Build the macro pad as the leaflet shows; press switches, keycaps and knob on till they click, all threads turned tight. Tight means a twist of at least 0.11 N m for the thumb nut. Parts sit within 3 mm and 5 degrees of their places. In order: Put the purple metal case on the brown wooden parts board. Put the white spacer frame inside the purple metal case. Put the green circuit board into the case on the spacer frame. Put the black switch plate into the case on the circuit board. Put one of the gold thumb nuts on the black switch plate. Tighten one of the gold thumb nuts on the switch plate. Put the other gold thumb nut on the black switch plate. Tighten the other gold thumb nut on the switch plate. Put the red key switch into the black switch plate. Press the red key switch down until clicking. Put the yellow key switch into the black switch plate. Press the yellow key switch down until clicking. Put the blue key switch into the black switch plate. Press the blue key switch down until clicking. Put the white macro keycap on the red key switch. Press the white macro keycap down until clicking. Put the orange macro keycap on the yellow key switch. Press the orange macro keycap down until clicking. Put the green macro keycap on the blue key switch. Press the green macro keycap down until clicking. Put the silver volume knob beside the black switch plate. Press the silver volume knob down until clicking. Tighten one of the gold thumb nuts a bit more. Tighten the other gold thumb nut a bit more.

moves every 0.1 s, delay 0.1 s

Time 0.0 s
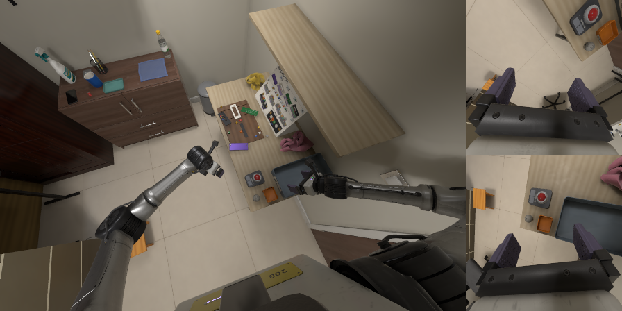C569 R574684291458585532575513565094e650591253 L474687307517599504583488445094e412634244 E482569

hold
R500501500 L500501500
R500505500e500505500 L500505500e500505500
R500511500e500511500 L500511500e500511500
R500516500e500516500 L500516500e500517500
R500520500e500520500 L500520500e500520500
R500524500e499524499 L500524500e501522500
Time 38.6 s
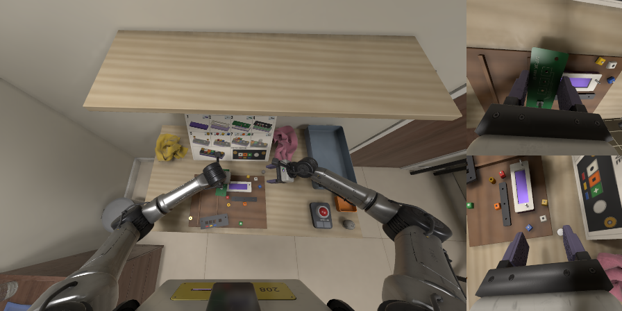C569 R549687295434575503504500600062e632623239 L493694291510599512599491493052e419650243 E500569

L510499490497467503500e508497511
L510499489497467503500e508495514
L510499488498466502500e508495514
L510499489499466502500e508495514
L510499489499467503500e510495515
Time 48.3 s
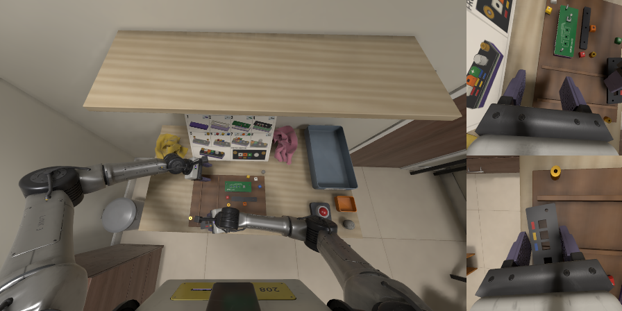C569 R479704242450586492485501599052e582656233 L476688298567574497496500400062e386607266 E500569

R501485501
R504478505500501500500
R508474510500502501500
R518481523500503502500
R527492535500504502500
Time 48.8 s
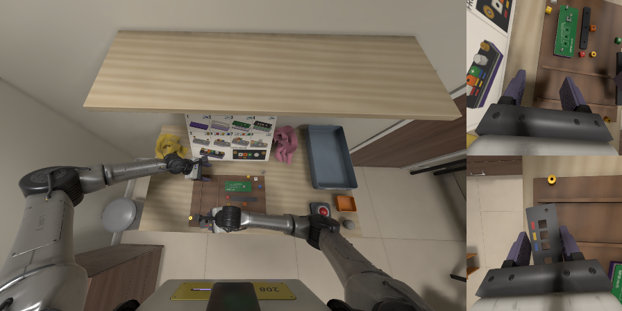C569 R480695244450586492486501599051e584654235 L476688298567574497496500400062e386607266 E500569

R532498540500504502500
R533499541500504502500
R532500541500505502500
R532500541500505503500
R532500541500505503500
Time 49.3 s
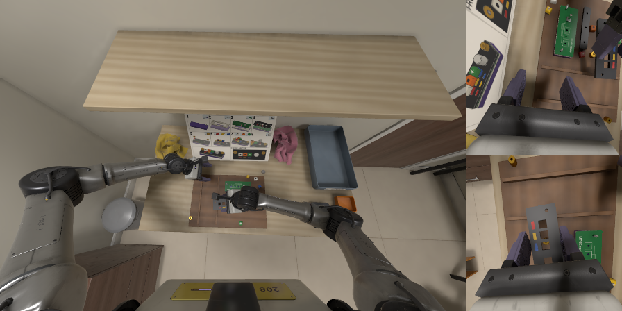C569 R497693265446584496494500600051e599647241 L476688298567574497496500400062e386607266 E500569

R533500541501505502500
R529500536501504502500
R525499532500504502500
R519500524
R513500517500502501500
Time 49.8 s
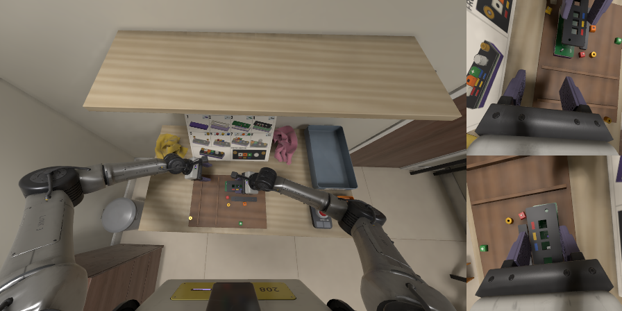C569 R513693284442581501502500600051e610639245 L476688298567574497496500400062e386607266 E500569

R506500508
hold
hold
hold
R494501496
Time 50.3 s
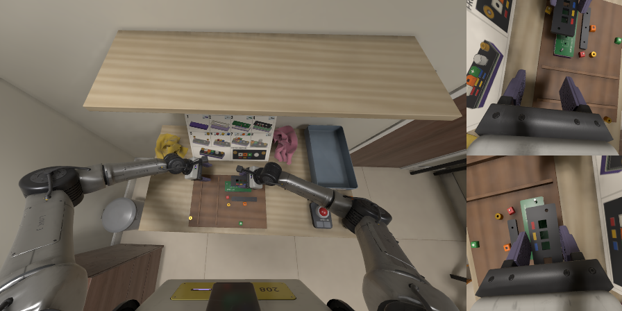C569 R516693289441581502504500600051e611638246 L476688298567574497496500400062e386607266 E500569

R488502492
R482504489
R481506488
R487509491501499499500
R494510496
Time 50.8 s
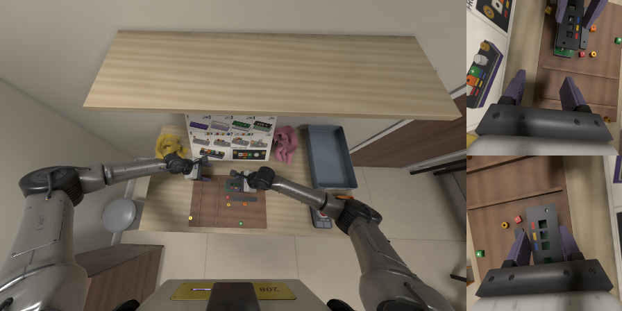C569 R509695284442581502504500600051e607641245 L476688298567574497496500400062e386607266 E500569

R499509500500500500500
R500507500
R500505500
R500505500
R500504500
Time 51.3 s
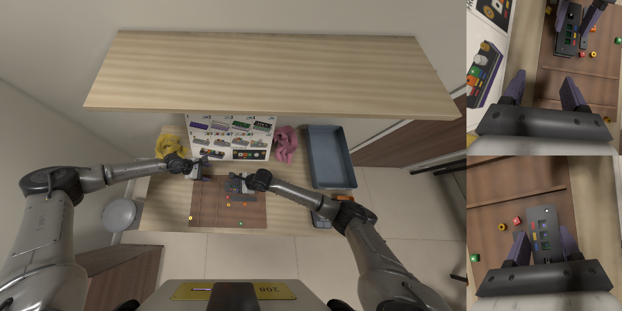C569 R508699284442581502503500600051e605642244 L476688298567574497496500400062e386607266 E500569

R500504500
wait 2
R500500500
R501497500
R500498500
R500501500
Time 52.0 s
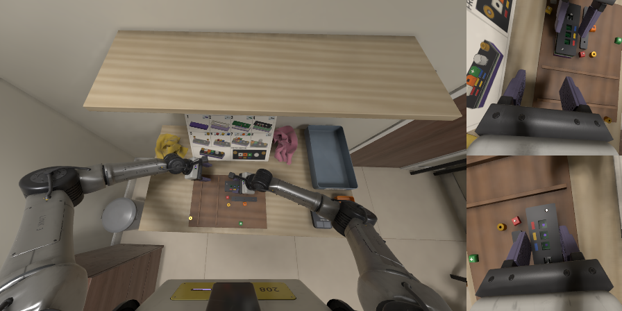C569 R508699284442581502503500600051e605643244 L476688298567574497496500400062e386607266 E500569

R500503500
R500503500
R500502500
hold
hold
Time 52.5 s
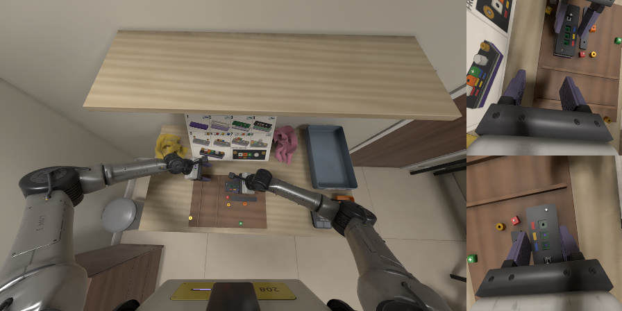C569 R508700284442581502503499600051e604643244 L476688298567574497496500400062e386607266 E500569

L497501493500500503494
R500501500500500500511 L493502484500500507500
L487504472500499512500
L484505463500499515500
L482505457500500517500
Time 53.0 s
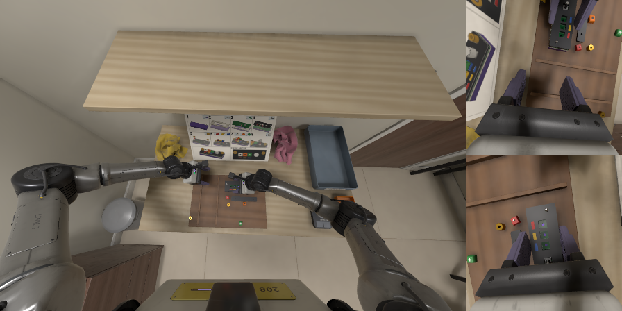C569 R508700284442581502503499600055e604643244 L473688291559580498496500400062e385603267 E500569

L480506455500499519494
L480506455500499519500
L480506455501499519494
L480505455501499519500e497510489
R500499500 L480505455500499519494
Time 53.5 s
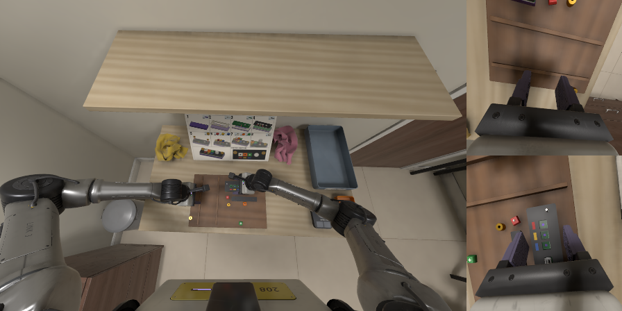C569 R508701284442581502503500600062e604643244 L463691268530595499498500400044e379605259 E500569

R500493500 L482507458500499518500
R501486501 L484510463500500516500
R505479502 L490514475500500510500
R512476505500500501500 L495516490500500505500
R525481510500500503500 L499511498
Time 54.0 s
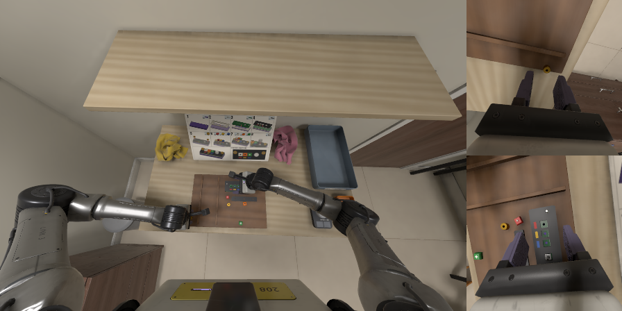C569 R509695284442581502503499600062e606641245 L454696248501600500499500400038e380613255 E500569

R537489514500500504500
R544494516500500504500
R543495516500500504500 L500500500
R539496514500500504500
R533496512500500504500
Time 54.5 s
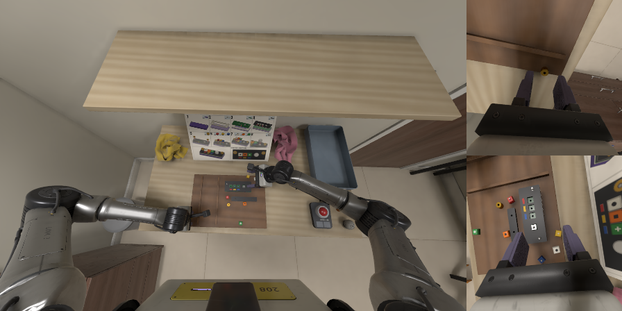C569 R528689291437577502503500600062e621632243 L453699247500600500499500400038e381615255 E500569

R524497509500500503500
R516499507
R508500503 L499500500
R503500501
hold
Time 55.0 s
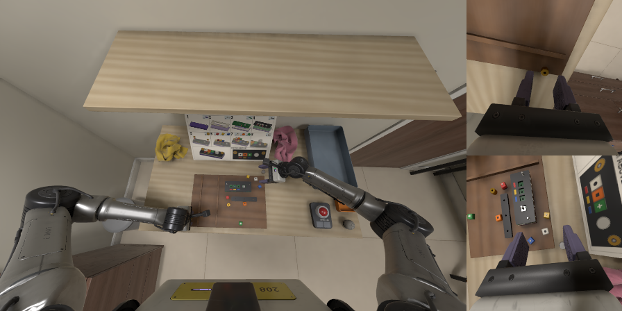C569 R540688295434575503503500600062e627627241 L453699247500600500499500400038e381615255 E500569

hold
R494502496500500504500 L500507500500500500492
R488504491500500507500 L500513500
R482507484500500511500 L500515499e505505502
R477508481500500514500 L499513499500500500492
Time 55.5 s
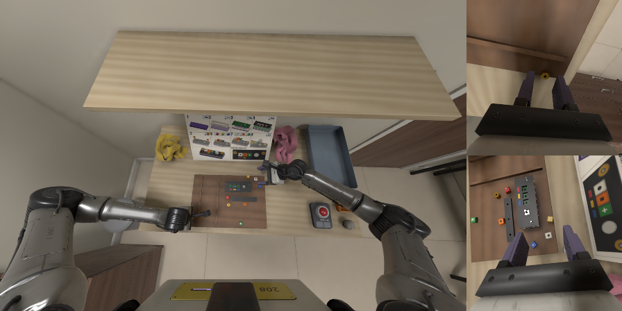C569 R537689293428570503503500600062e626629239 L453702247500600500499500400030e382616254 E500569

R474510479500500515500 L500511499500500500494
R475510480501501515500 L500509499500500500492
R483512486501501511500
R491515493500500506500 L500501500500500500492
R497514498
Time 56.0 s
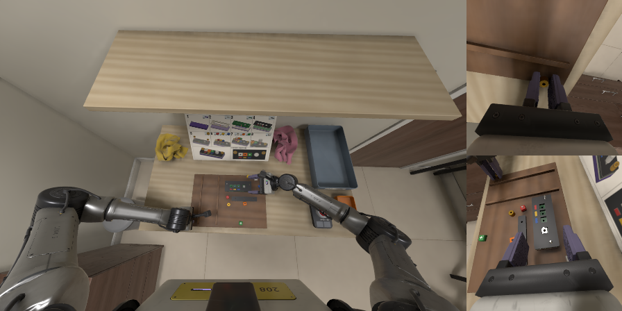C569 R525695284414551504504500600062e620638231 L453707247500600500499500400015e384618255 E500569

R499513499
R500511500 L500500500500500500494
R500511500500500500492 L500500500500500500494
hold
hold
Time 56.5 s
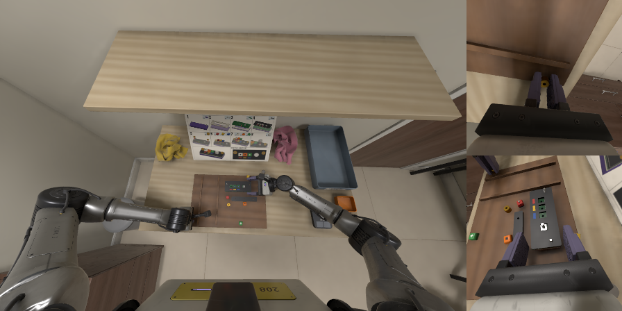C569 R525701283413550503504500600062e616642229 L453707247500600500499500400015e384618255 E500569

R500500500
hold
R500500500500500500492
hold
hold
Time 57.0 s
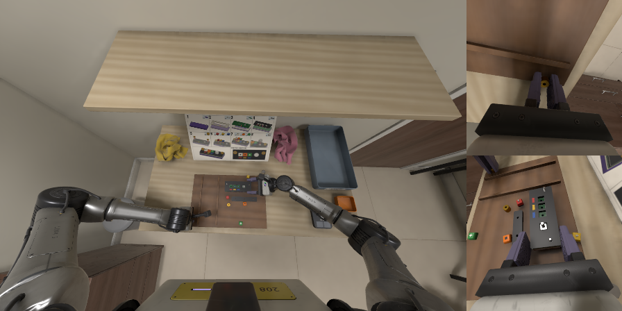C569 R525701283413550503504500600052e616642229 L453707247500600500499500400015e384618255 E500569

hold
R500500500500500500492
L500499500
L500492500
L500484501500499500500
L502478502500496500500
L504475504500492500500
L507481506500487500500
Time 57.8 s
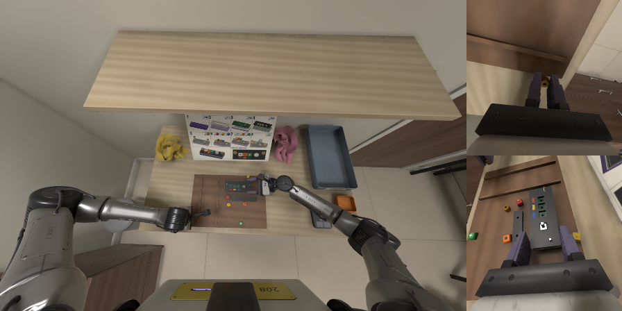C569 R525701283413550503504500600052e616642229 L454700247500600500503500400015e382616255 E500569

L509489508500483500500e502501503
L511496509500481500500e506505503
L511499511500479500500e507507502
L514500513500475500500
L516500515500470500500
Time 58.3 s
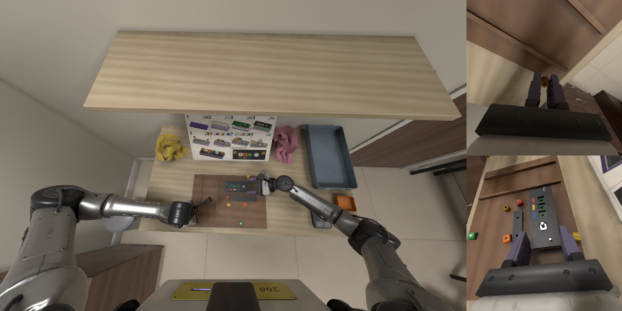C569 R525701283413550503504500600052e616642229 L459695252500600500537500407015e383617255 E500569

L517500516501467500500
L518500516501466500500
L518500516500466500500e513514501
L518499517500466499500e514513502
L517499517501466500500e514513500
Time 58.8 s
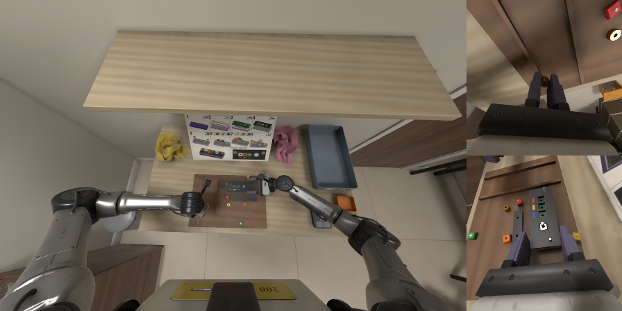C569 R525701283413550503504500600052e616642229 L468695261500600500584500446015e390624255 E500569

L518500516500466500500e516515499
L518500516500466500500e517515499
L518500517500466500500
L518500517501466500500
L518500516501466500500
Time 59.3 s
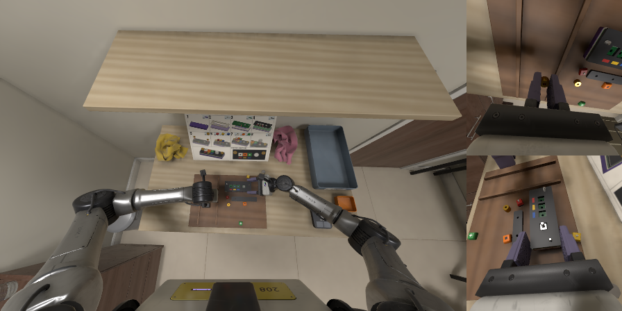C569 R525701283413550503504500600052e616642229 L478695270500600500600500507015e398632255 E500569

L517500516500466500500
L517500517500466500500
L518500517500466500500
L518499516500466500500e522512500
L518500516500466500500e523511500
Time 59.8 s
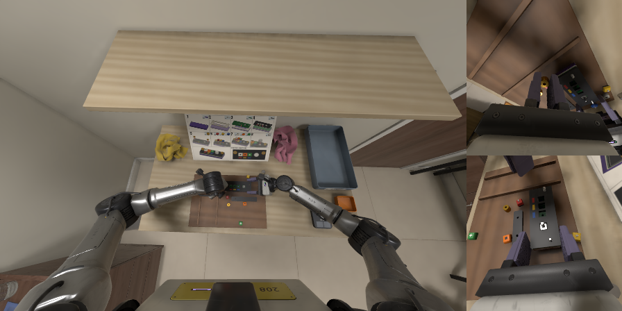C569 R525701283413550503504500600052e616642229 L488695278500600500576500565015e409640253 E500569

L517500517501467500500
L515500514501470500500
L513499511500475500500
L510499509500482500500
L507500506500488500500
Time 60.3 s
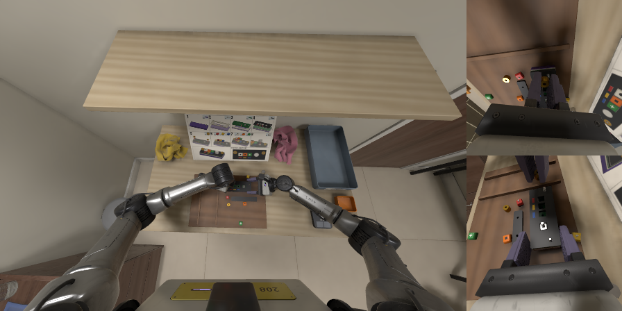C569 R525701283414550503504500600052e616642229 L496695286500600500531500595015e421646252 E500569

L503501503500494500500
L500500501
hold
hold
L501505500
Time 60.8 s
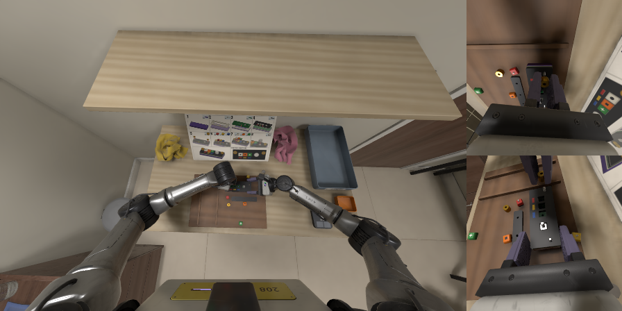C569 R525701283414550503504500600052e616642229 L497695287500600500523500597015e424647251 E500569

L501510500
L501510500
L501508500
L500506500
L500506500500503500500
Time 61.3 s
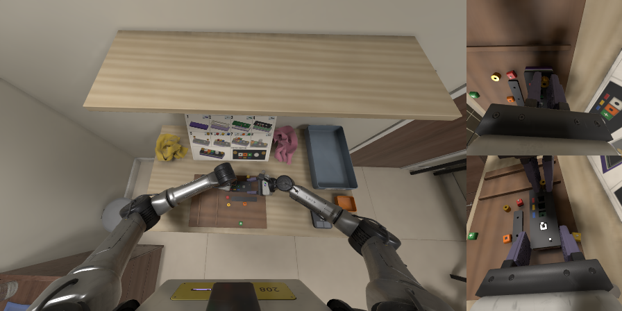C569 R525701283414550503504500600052e616642229 L498699287500600500524500597015e425648251 E500569

L500504500500523500500
L500501500500544500500
L500501500500554500500
L500501500500556500500
L500501500500557500500
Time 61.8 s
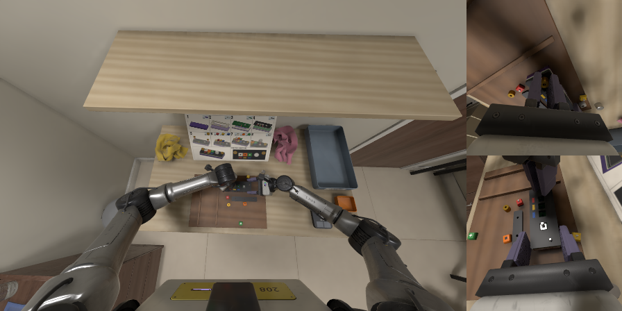C569 R525701283414550503504500600052e616642229 L498700287500600500576500564014e423643257 E500569

L500501500500557500500
L501501500500556500500e498479523
L501501500500556500500
L501501500500556500500
L501501500500556500500
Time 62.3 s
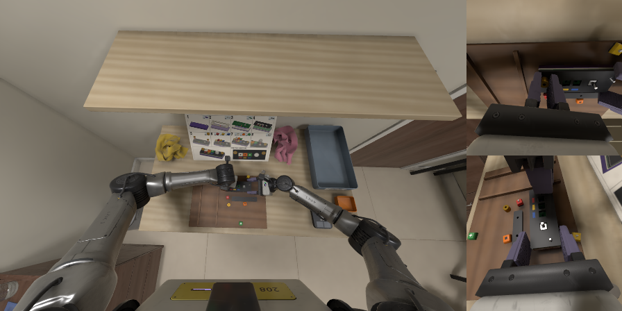C569 R525701283414550503504500600052e616642229 L498700287500600500594500466014e421633268 E500569

L501501500500556499500
L501501500500556499500
L501501500500556500500
L501501500500556500500
L501501500500556500500e509480517
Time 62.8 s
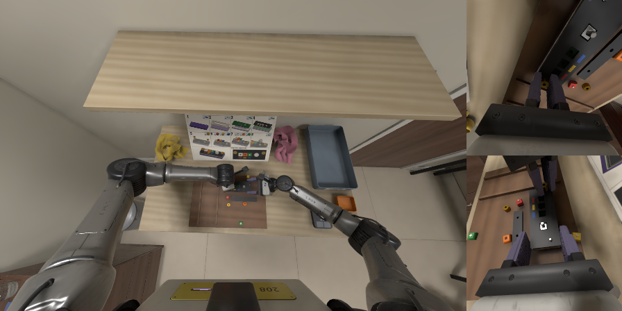C569 R525701283414550503504500600052e616642229 L497700287500600500518500402014e423623278 E500569

L501501500500556500500
L501501500500557500500
L501501500500556500500
L501501500500556500500
L501501500500556500500
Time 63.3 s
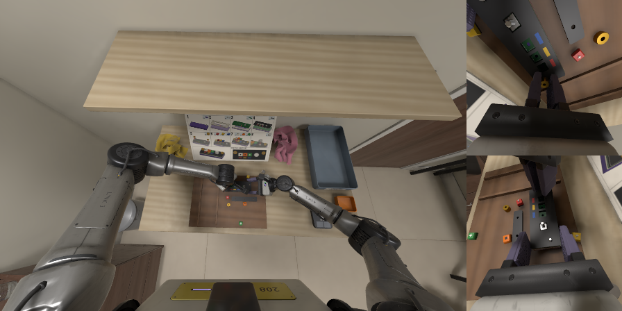C569 R525701283414550503504500600052e616642229 L497700287500600500424500434014e427613286 E500569

L501501500500556500500e515480513
L501501500500556500500
L501501500500557500500e510490506
L501501500500556500500e502499500
L501501500500556500500e502500500
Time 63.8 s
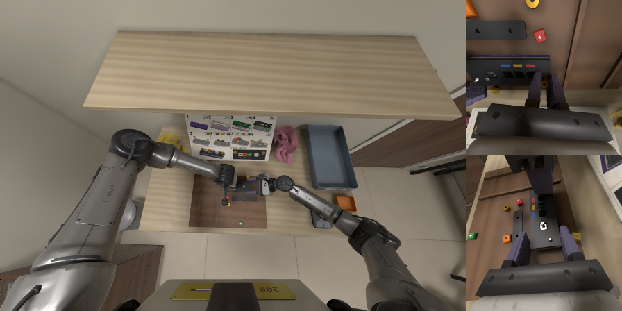C569 R525701283414550503504500600052e616642229 L497700287500600500405500533014e433603291 E500569

L501501500500556500500e501500500
L501501500500556500500
L500501500500552500510
L500501500500533500509e508493504
L500501500500512500500
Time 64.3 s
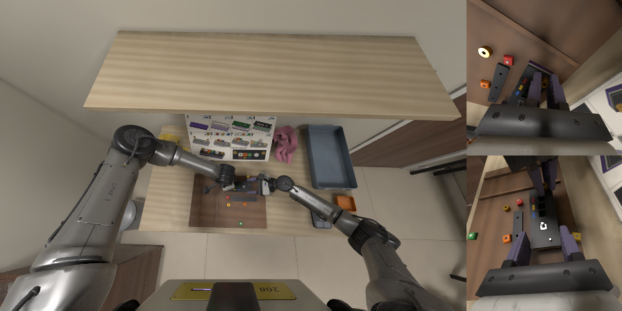C569 R525701283414550503504500600052e616642229 L497701287500600500474500597014e436601293 E500569

L500501500500502500500
L501501500
hold
hold
hold
L500500500500477500500
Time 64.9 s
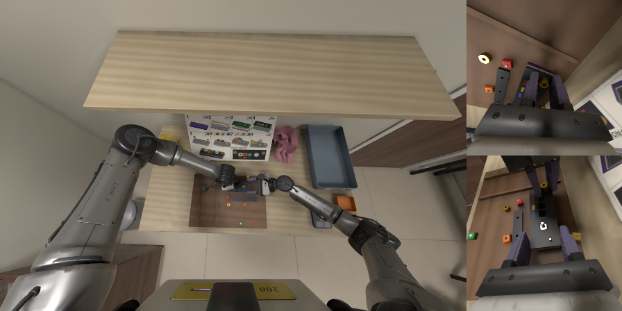C569 R525701283414550503504500600052e616642229 L498701287500600500479500598023e437600293 E500569

L500499500500454500500
L499500499500444500500
L500500500500444500500
L500500500500444500500
L499500500500444500500
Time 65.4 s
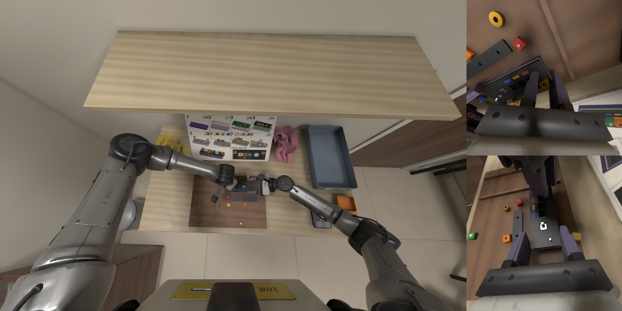C569 R525701283414550503504500600052e616642229 L498700287500600500418500557023e431608289 E500569

L500501500500444500500
L500501500500444500500
L500500500500444500500
L500500500500444500500
L500500500501444500500
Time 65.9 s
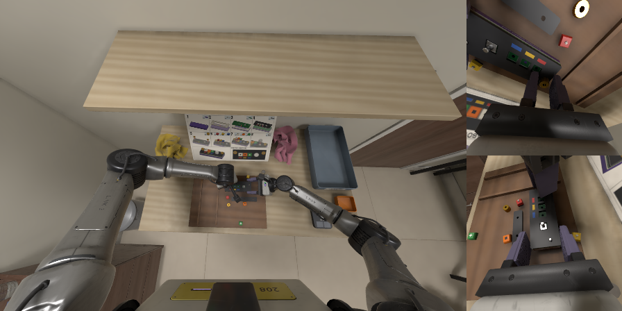C569 R525701283414550503504500600052e616642229 L497701287500600499409500458023e424618282 E500569

L500501499500444500500
L500500499500444500500
L500500500500444500500
L500500500500444500500
L500501500500443500500
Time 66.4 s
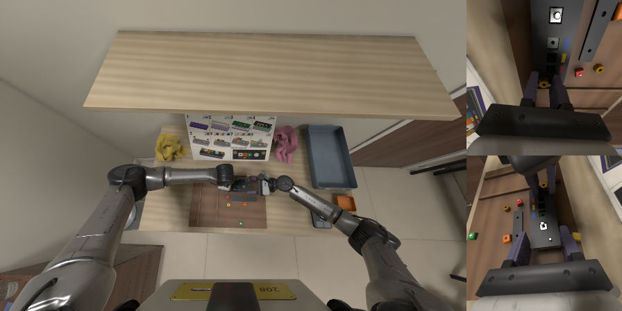C569 R525701283414550503504500600052e616642229 L497700287500600500490500400023e421628273 E500569

L500500500501444500500
L500500500500444501500
L500500500500444500500
L501501500500444500500
L500501500500444500500
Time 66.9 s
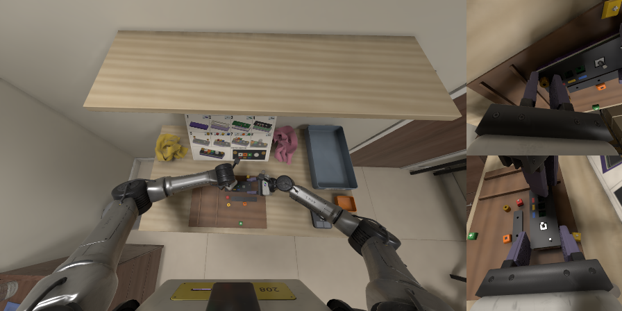C569 R525701283414550503504500600052e616642229 L497700287500600500581500442023e421638262 E500569

L501500500500444501500
L501500500500445501500
L500500500501444500500
L499500499501444500500e506512483
L500500499500444500500e505507490
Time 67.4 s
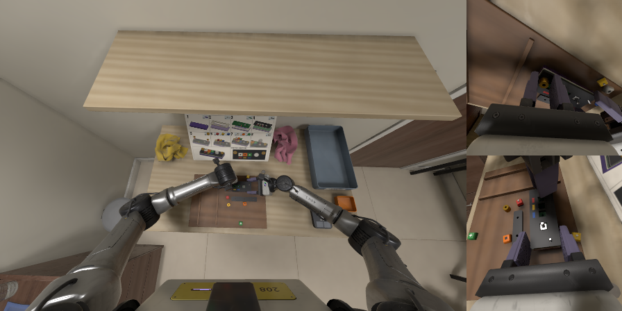C569 R525701283414550503504500600052e616642229 L497701287500600500591500541023e425648250 E500569

L501500501500444500500e503502497
L500500500500448500492e501500500
L500500500500467501500
hold
hold
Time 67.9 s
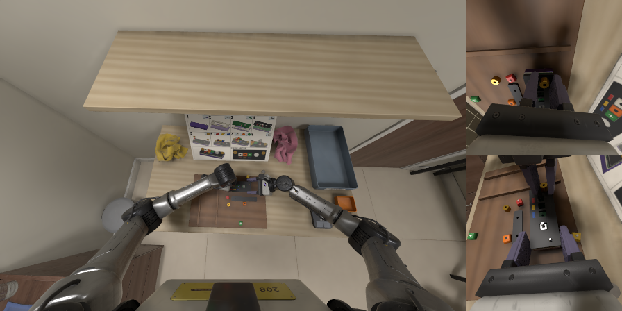C569 R525701283414550503504500600052e616642229 L497701287500600500525500597023e426650248 E500569

L500500500500500500493
hold
hold
hold
L500500500500523500500
L500500500500547499500
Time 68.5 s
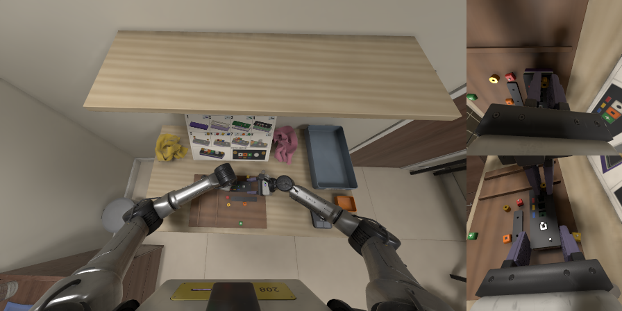C569 R525701283414550503504500600052e616642229 L498701287500600500523500597015e426650247 E500569

L500500500500556499500
L500500500500556500500
L500500500500556500500
L500500500500556500500
L500500500500556500500
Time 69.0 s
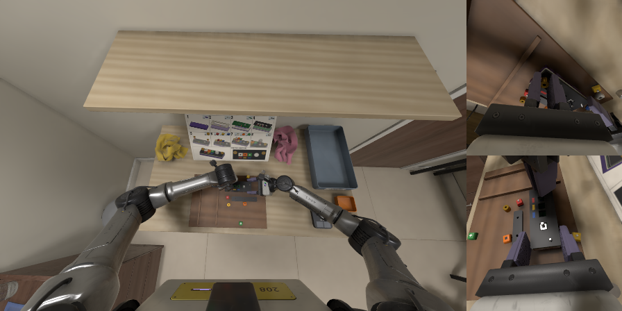C569 R525701283414550503504500600052e616642229 L498701287500600500593500537015e422641259 E500569

L500500500500556500500e497479523
L500500500500556500500
L500500500500556500500
L500500500500556500500
L500500500500555500500
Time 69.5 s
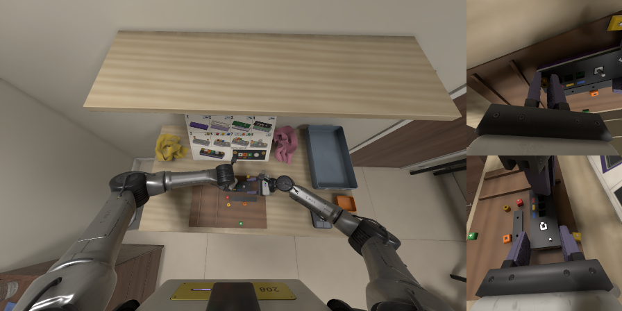C569 R525701283414550503504500600052e616642229 L497701287500600500579500438015e421631270 E500569

L500500500500556500500
L500500500500556500500
L500500500500556500500
L500500500500556500500
L500500500500556500500e510479517
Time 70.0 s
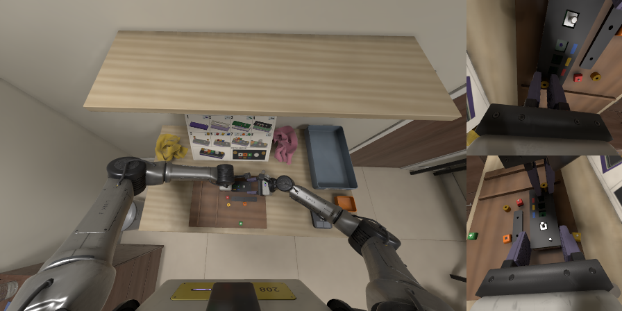C569 R525701283414550503504500600052e616642229 L497701287500600500487500401015e423621279 E500569

L500500500500556500500
L500500500500556500500
L500500500500556500500
L500500500500556500500
L500500500500556500500
